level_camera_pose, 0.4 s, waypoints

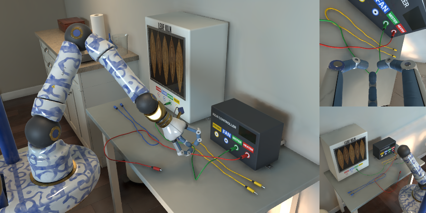R 96 656 934, 65 76 0, 38 -33 -87, 22, tips 0 -19 132, 17 10 133, -17 9 132. Base. Camera 758, -2 46 89, 100 5 0
R524664483565576500538467413022t500500500i500500500m500500500 B500500500

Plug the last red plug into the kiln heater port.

R486667491552581472496470405023i500499500
